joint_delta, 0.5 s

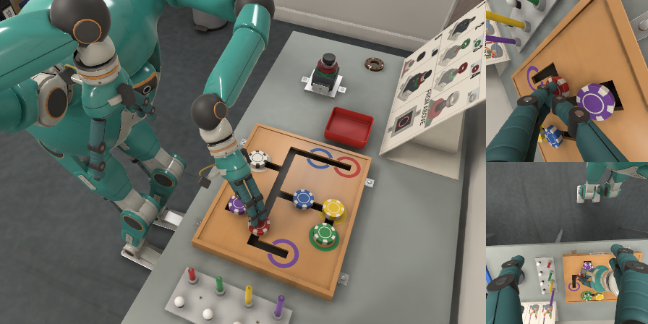R joints 27 124 37 115 -44 103 140, 324 -297 243, 0 0 -100, 0 100 0, 126, tips 0 -75 146, 12 74 147, -12 74 147. L joints 125 16 -87 82 -115 64 -108, 534 -218 21, 51 -29 -81, -70 41 -59, 0, tips 0 -26 138, 12 -24 156, -12 -23 155. Torso joints 391. Camera 689 -643 764, -23 57 -79, 92 38 0

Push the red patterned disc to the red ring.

R500501500499500500499500 L467706486723472495523500t500493493i500508499m500507499
